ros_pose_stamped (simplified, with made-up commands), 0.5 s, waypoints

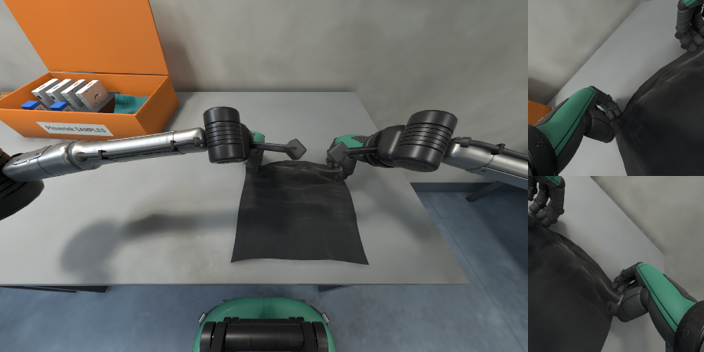R 477 -184 15, 2 -1 -100, 99 13 2, 27, tips 15 27 124, 21 69 126, 4 68 126, -13 68 121, -27 70 109. L 492 22 13, 3 0 -100, -98 18 -3, 9, tips 16 -38 122, 21 -61 124, 4 -63 124, -13 -60 122, -28 -62 109. Base. Head 0 38. Camera 196 0 369, 60 0 -80, 0 -100 0
right_pose: {position: {x: 0.4771, y: -0.1837, z: 0.0150}, orientation: {x: 0.660, y: 0.751, z: 0.004, w: 0.009}}
right_gripper: {position: 0.0267}
right_thumb: {thumb_x: 0.0151, thumb_y: 0.0268, thumb_z: 0.1239}
right_index: {index_x: 0.0209, index_y: 0.0687, index_z: 0.1258}
right_middle: {middle_x: 0.0041, middle_y: 0.0684, middle_z: 0.1255}
right_ring: {ring_x: -0.0128, ring_y: 0.0676, ring_z: 0.1214}
right_little: {little_x: -0.0273, little_y: 0.0699, little_z: 0.1094}
left_pose: {position: {x: 0.4925, y: 0.0219, z: 0.0131}, orientation: {x: -0.641, y: 0.767, z: -0.010, w: 0.013}}
left_gripper: {position: 0.0091}
left_thumb: {thumb_x: 0.0158, thumb_y: -0.0381, thumb_z: 0.1219}
left_index: {index_x: 0.0208, index_y: -0.0610, index_z: 0.1240}
left_middle: {middle_x: 0.0041, middle_y: -0.0633, middle_z: 0.1241}
left_ring: {ring_x: -0.0129, ring_y: -0.0603, ring_z: 0.1216}
left_little: {little_x: -0.0277, little_y: -0.0619, little_z: 0.1088}
base: {forward: 0.0000, left: 0.0000, turn_left: 0.000}
head: {pan: -0.001, tilt: 0.665}

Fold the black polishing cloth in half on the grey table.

right_pose: {position: {x: 0.4766, y: -0.1839, z: 0.0098}, orientation: {x: 0.660, y: 0.751, z: 0.002, w: 0.008}}
right_gripper: {position: 0.0000}
right_thumb: {thumb_x: 0.0190, thumb_y: 0.0590, thumb_z: 0.1120}
right_index: {index_x: 0.0199, index_y: 0.0490, index_z: 0.1195}
right_middle: {middle_x: 0.0041, middle_y: 0.0582, middle_z: 0.1222}
right_ring: {ring_x: -0.0128, ring_y: 0.0616, ring_z: 0.1213}
right_little: {little_x: -0.0273, little_y: 0.0639, little_z: 0.1094}
left_pose: {position: {x: 0.4921, y: 0.0217, z: 0.0090}, orientation: {x: -0.641, y: 0.767, z: -0.006, w: 0.011}}
left_gripper: {position: 0.0224}
left_thumb: {thumb_x: 0.0146, thumb_y: -0.0285, thumb_z: 0.1241}
left_index: {index_x: 0.0207, index_y: -0.0663, index_z: 0.1253}
left_middle: {middle_x: 0.0041, middle_y: -0.0658, middle_z: 0.1253}
left_ring: {ring_x: -0.0129, ring_y: -0.0668, ring_z: 0.1216}
left_little: {little_x: -0.0279, little_y: -0.0681, little_z: 0.1090}
head: {pan: 0.001, tilt: 0.665}
